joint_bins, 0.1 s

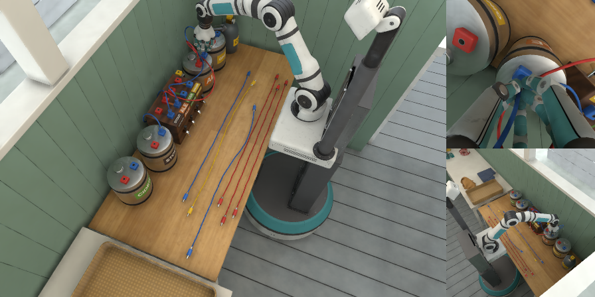R joints 19 34 83 0 57 -89, 657 -206 247, 10 -4 -99, 33 94 0, 6, tips 0 -10 150, 14 -5 149, 3 8 145, -9 11 148, -13 -3 148. Torso joints 667. Base. Camera 66 958 1395, 20 -47 -86, -92 -38 0

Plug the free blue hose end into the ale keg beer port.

128 126 128 128 130 128 0 128 128 128 128 128 128 128 128 128 128 128 128 128 128 128 128 128 128 128
